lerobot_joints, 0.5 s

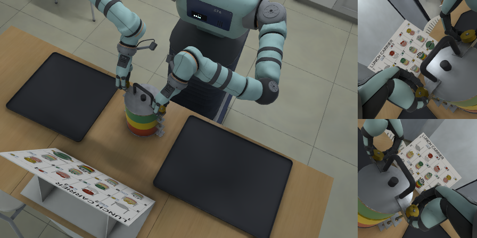R joints 116 72 -88 120 -134 82 -125, 548 -151 185, 0 1 -100, 100 3 0, 19, tips 11 25 104, 20 57 105, 5 56 104. L joints 90 36 -47 99 89 -111 88, 586 8 186, 0 1 -100, -95 33 0, 19, tips 14 -24 104, 20 -55 105, 5 -56 105. Torso joints 135. Base. Camera 1118 222 1125, -48 -13 -87, -40 91 8
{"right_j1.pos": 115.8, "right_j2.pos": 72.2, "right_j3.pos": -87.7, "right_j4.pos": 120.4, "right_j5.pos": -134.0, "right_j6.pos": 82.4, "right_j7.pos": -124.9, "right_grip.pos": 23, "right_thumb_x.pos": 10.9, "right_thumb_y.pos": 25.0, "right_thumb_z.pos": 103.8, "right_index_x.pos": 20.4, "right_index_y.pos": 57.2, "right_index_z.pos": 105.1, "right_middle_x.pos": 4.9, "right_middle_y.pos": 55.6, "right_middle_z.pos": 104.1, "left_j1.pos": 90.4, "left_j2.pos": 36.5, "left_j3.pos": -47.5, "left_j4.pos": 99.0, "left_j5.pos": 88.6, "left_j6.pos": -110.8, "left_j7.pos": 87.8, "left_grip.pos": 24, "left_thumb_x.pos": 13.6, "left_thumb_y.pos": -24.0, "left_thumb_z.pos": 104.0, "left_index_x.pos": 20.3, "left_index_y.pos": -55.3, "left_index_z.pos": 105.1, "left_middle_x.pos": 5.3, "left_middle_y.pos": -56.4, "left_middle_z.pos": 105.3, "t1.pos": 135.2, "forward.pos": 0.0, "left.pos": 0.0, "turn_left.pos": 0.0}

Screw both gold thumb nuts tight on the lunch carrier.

{"right_j1.pos": 124.5, "right_j2.pos": 55.1, "right_j3.pos": -95.9, "right_j4.pos": 108.7, "right_j5.pos": -140.4, "right_j6.pos": 119.5, "right_j7.pos": -94.2, "right_grip.pos": 6, "right_thumb_x.pos": 12.2, "right_thumb_y.pos": 28.3, "right_thumb_z.pos": 103.1, "right_index_x.pos": 20.4, "right_index_y.pos": 54.8, "right_index_z.pos": 104.1, "right_middle_x.pos": 4.8, "right_middle_y.pos": 53.9, "right_middle_z.pos": 103.5, "left_j1.pos": 83.9, "left_j2.pos": 34.8, "left_j3.pos": -35.8, "left_j4.pos": 90.7, "left_j5.pos": 101.0, "left_j6.pos": -99.6, "left_j7.pos": 33.7, "left_grip.pos": 6, "left_thumb_x.pos": 13.8, "left_thumb_y.pos": -27.5, "left_thumb_z.pos": 103.1, "left_index_x.pos": 20.5, "left_index_y.pos": -52.8, "left_index_z.pos": 104.5, "left_middle_x.pos": 5.4, "left_middle_y.pos": -53.9, "left_middle_z.pos": 104.2, "t1.pos": 135.9, "forward.pos": -0.1, "left.pos": -0.1, "turn_left.pos": 0.0}
